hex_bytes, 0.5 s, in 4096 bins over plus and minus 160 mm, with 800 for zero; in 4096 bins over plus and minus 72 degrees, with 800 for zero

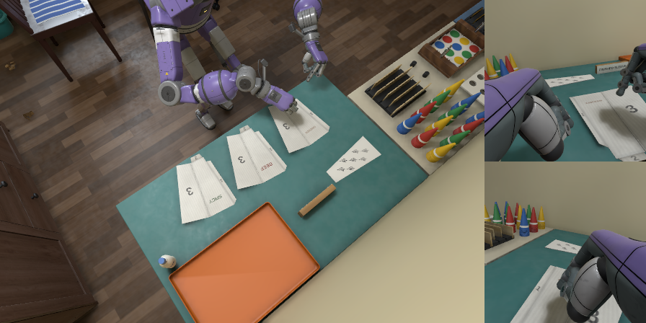R 204 940 595, 57 81 17, 64 -31 -70, 0, tips 21 44 80, 17 48 124, 6 44 74, -10 40 66. L 270 941 717, -22 81 -55, -64 30 70, 0, tips 21 -44 80, 17 -48 124, 6 -43 75, -10 -40 66. Base. Camera 1021, 1 93 36, 100 -1 0

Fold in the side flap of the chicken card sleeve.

800800800800800800FFF800800800800800800800800800800800800800800800800800800FFF8008008008008008008008008008008008008A5965771
